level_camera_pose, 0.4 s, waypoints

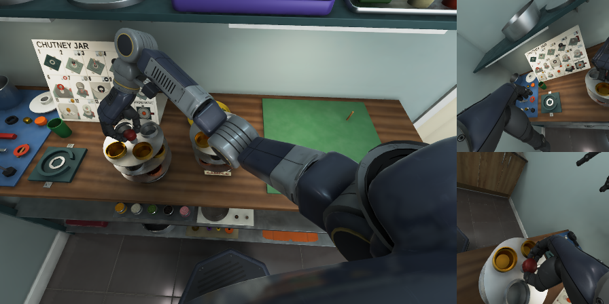R -283 459 360, 0 100 0, -80 0 -59, 25, tips 15 26 124, 24 66 125, 6 66 125, -10 42 56, -22 42 51. L -510 262 207, 0 100 0, 38 0 -92, 96, tips 15 12 123, 21 -106 124, 4 -106 125, -13 -107 122, -28 -104 102. Base. Head -22 57. Camera 656, 0 84 54, 100 0 0
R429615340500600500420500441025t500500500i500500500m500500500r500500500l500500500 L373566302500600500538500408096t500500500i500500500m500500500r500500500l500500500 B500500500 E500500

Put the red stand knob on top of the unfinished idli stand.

R429615340500600500418500443010t503515496i499493498m500493497l501500501
